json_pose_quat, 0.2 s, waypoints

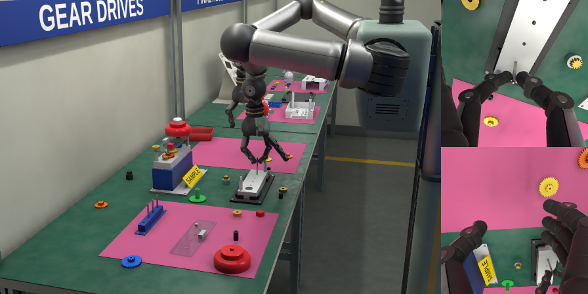R 517 -251 136, 0 -1 -100, -100 0 0, 71, tips 0 -46 145, 23 44 147, 0 44 147, -23 44 147. L 428 -51 82, -5 -1 -100, 95 31 -5, 4, tips 0 11 146, 23 -91 139, 0 -11 147, -23 -91 139. Base. Camera 115 1469 642, 26 -91 -32, -96 -27 -1
{"right": {"position": [0.517, -0.251, 0.136], "rotation": [0.002, 0.708, -0.706, 0.002], "gripper": 0.071, "thumb": [0.000, -0.046, 0.145], "index": [0.023, 0.044, 0.147], "middle": [0.000, 0.044, 0.147], "ring": [-0.023, 0.044, 0.147]}, "left": {"position": [0.428, -0.051, 0.082], "rotation": [0.017, -0.587, -0.809, 0.019], "gripper": 0.004, "thumb": [0.000, 0.011, 0.146], "index": [0.023, -0.091, 0.139], "middle": [0.000, -0.011, 0.147], "ring": [-0.023, -0.091, 0.139]}, "base": [0.000, 0.000, 0.000]}

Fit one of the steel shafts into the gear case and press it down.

{"right": {"position": [0.516, -0.251, 0.136], "rotation": [0.002, 0.708, -0.706, 0.003], "gripper": 0.072, "thumb": [0.000, -0.045, 0.145], "index": [0.023, 0.043, 0.147], "middle": [0.000, 0.043, 0.147], "ring": [-0.023, 0.043, 0.147]}, "left": {"position": [0.428, -0.051, 0.103], "gripper": 0.041, "thumb": [0.000, 0.031, 0.145], "index": [0.023, -0.098, 0.134], "middle": [0.000, -0.030, 0.147], "ring": [-0.023, -0.098, 0.134]}, "base": [0.000, 0.000, -0.001]}
